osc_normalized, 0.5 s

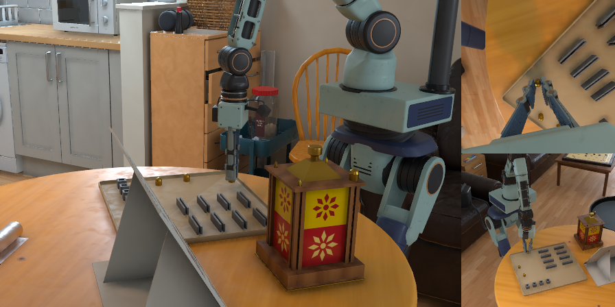R 373 -141 52, 0 0 -100, 79 61 0, 16. Base. Camera 1332 952 535, -63 -72 -29, -76 65 2

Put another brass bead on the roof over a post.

[0.229, 0.432, 0.451, 0.000, 0.000, 0.000, 1.00, 0.000, 0.000, 0.000]
